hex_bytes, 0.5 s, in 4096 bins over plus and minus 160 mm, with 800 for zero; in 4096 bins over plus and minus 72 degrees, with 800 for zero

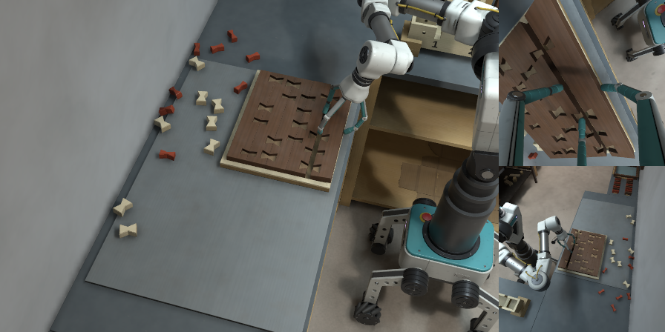R 275 1398 1303, -29 96 5, 25 13 -96, 87, tips 0 -50 200, 44 25 200, -43 25 199. Base. Camera 2259, 2 78 63, 100 -2 0

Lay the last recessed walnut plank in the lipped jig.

77B7AA8568097F57FF811800800800800800800800800800800800800
